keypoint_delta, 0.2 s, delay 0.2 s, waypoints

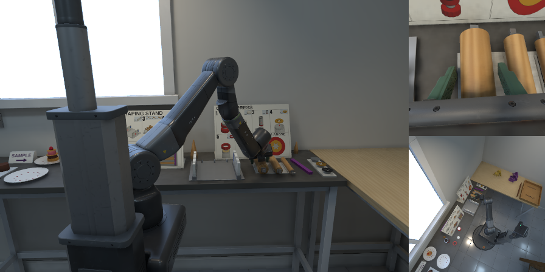R 267 460 1230, 15 71 69, 99 -16 -5, 64. Base. Camera 496, -1 26 97, 100 2 0

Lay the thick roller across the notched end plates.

R501501500537493498458507502 B500501500
